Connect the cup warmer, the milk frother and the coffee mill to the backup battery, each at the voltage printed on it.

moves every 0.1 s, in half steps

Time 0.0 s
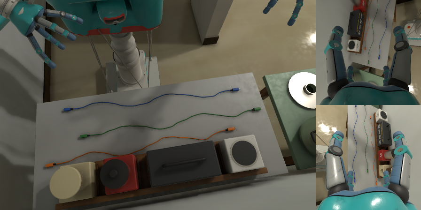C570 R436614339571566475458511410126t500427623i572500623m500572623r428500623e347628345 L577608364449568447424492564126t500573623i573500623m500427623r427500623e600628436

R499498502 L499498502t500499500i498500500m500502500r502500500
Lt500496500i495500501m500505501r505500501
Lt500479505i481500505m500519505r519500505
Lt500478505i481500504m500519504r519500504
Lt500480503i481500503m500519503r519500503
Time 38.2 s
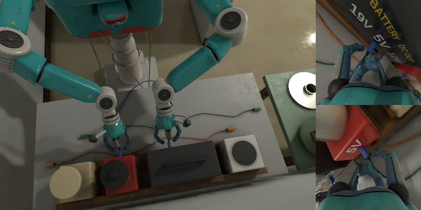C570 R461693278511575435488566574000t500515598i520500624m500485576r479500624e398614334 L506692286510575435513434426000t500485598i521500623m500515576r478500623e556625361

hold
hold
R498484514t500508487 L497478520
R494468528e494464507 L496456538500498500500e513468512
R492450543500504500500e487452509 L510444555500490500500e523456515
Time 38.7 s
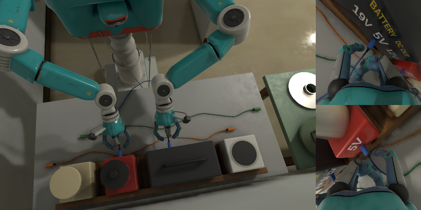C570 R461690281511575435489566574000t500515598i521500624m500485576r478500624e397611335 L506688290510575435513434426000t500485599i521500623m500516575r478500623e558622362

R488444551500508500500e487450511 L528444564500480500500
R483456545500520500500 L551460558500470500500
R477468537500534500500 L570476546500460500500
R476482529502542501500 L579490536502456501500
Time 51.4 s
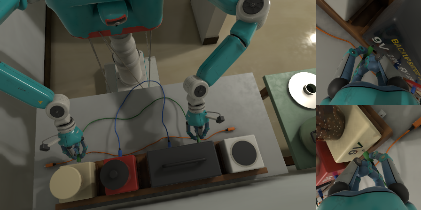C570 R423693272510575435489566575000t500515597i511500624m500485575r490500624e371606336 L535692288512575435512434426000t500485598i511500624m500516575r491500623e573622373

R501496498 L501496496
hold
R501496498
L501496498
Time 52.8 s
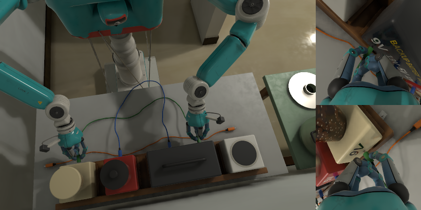C570 R423693271510575435489566575000t500516598i511500624m500484575r490500623e371606336 L535692288512576436512435425000t500485597i511500624m500516575r491500623e573622373

hold
hold
hold
R499498496 L504496495
R500496494 L504494493
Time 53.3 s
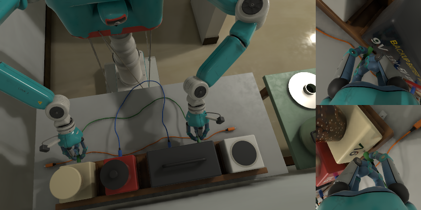C570 R423693271510575435489566575000t500515597i511500624m500484575r490500623e371606336 L535692288512575435512434426000t500485598i511500624m500516575r491500623e573622373

R500496494 L505494491
R498496491 L505494491
hold
R500496494 L502496492
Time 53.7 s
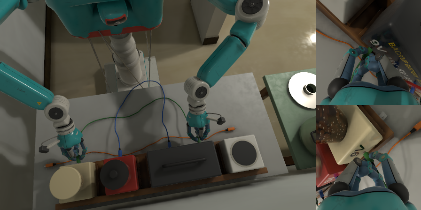C570 R423692270510576435489566575000t500516598i511500624m500484575r490500623e371606336 L535692287512575435512434426000t500485598i511500624m500516574r491500623e572622373

R502500494 L502498494
R502502492 L499502496
R502502492 L499506496
R504504495 L499506496r509500495
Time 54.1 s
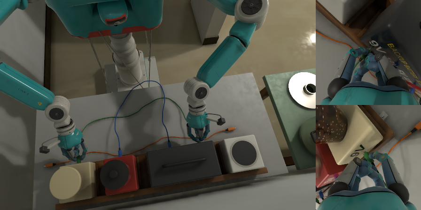C570 R423693270510575435489566575000t500515598i511500624m500484574r490500623e372606336 L535692286512575435512434426000t500485597i509500623m500516575r494500622e572622372

L499504496
L498500499r508500495
R499496498 L499496504
R498494499 L500494506
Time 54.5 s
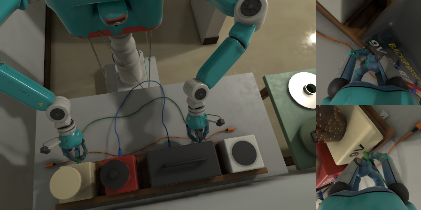C570 R424693270510575435489566575000t500515597i511500624m500485575r490500623e372606336 L535693286512575435512434426000t500485598i506500622m500516574r497500620e572623372

hold
Lt500492487
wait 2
Lt500492487
hold
Lt500492487
Lt500492487
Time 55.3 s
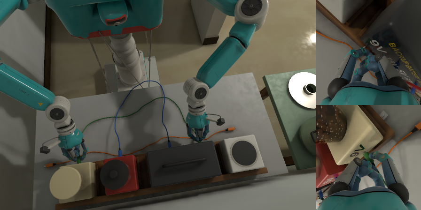C570 R424693270510575435489566575000t500515597i511500624m500485575r490500623e372606336 L535692286512575435512434426000t500484598i506500622m500515575r497500620e572622372

Li508500501r491500503
Lt500492487i508500500r492500500
Li508500500r492500501
Li510500501r490500501
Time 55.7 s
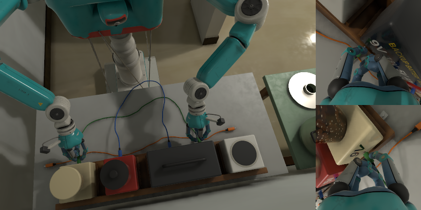C570 R424693270510575435489566575000t500516598i511500624m500484575r490500623e372606336 L535692286512575435512434426000t500484597i513500622m500515575r489500621e572622372

Lt500492487i510500502r488500503
hold
Li504500501r494500501
Lt500492487
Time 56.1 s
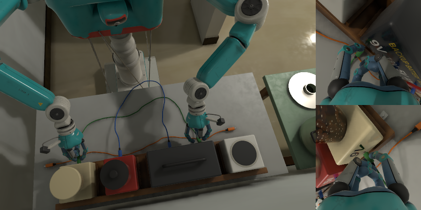C570 R424693270510575435489566575000t500515598i511500624m500484574r490500623e372606336 L535692286512575435512434426000t500484598i521500623m500515575r479500623e572622372

Lt500492488
hold
hold
L504500507494496498500
L506504514487490496500
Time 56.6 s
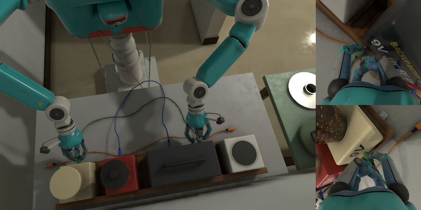C570 R424693270510575435489566575000t500516598i511500624m500484575r490500623e372606336 L535693287514573433514432428000t500484599i521500623m500516574r478500623e573623373

L509508521479484494500
L509512521474482495500
L507520512478488496500t500492486
L504526501488492497500
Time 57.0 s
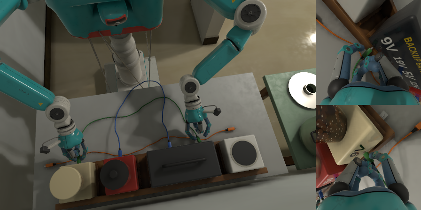C570 R424693270510575435489566575000t500516598i511500624m500484574r490500623e372606336 L537697290523561424518421442000t500484597i521500623m500515575r478500623e574629374

L503520497494496498500e490516491
L501510496
L501502498
hold
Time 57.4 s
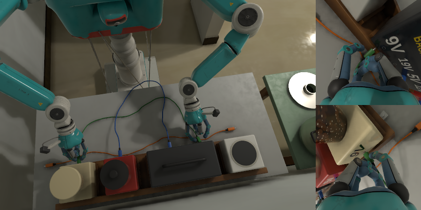C570 R424693270510575435489566575000t500515597i511500624m500485575r490500623e372606336 L537699289524560424519420443000t500484598i521500623m500515575r478500623e573632373

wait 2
Li492500501r508500501
Li491500500r509500500
Li489500499r510500499
Li487500496r512500496
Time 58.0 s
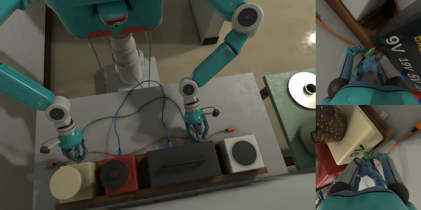C570 R424693270510575435489566575000t500516598i511500624m500484574r490500623e372606336 L537699289524560424519420443000t500484597i514500624m500515574r486500624e573632373

Li487500495r513500496
Lr511500496
Li490500495r512500495
Li491500494r511500494
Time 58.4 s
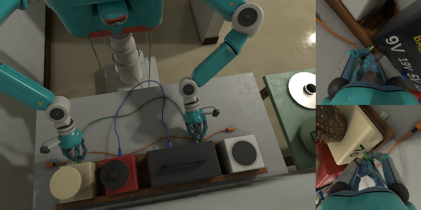C570 R424693270510575435489566575000t500515597i511500624m500485574r490500623e372606336 L537699289524560424519420443000t500484598i505500621m500515574r495500621e573632373

Li494500497r506500497
Li495500497r504500497
Li496500498
Lt500492487
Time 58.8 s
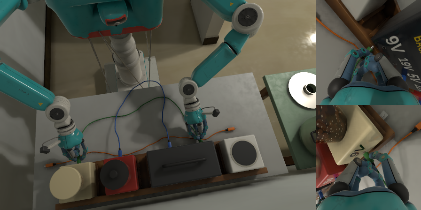C570 R424693270510575435489566575000t500516598i511500624m500484574r490500623e372606336 L537699289524560424519420443000t500484597i505500621m500515575r495500621e573632373

hold
Lr504500498
hold
Lt500492488
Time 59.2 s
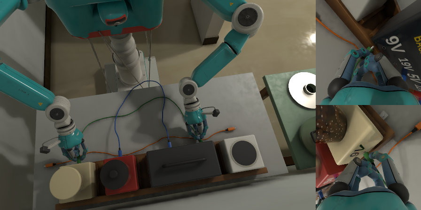C570 R424693270510575435489566575000t500515598i511500624m500484574r490500623e372606336 L537699289524560424519420443000t500484598i505500621m500515575r495500621e573632373

hold
hold
hold
Li509500502r491500502
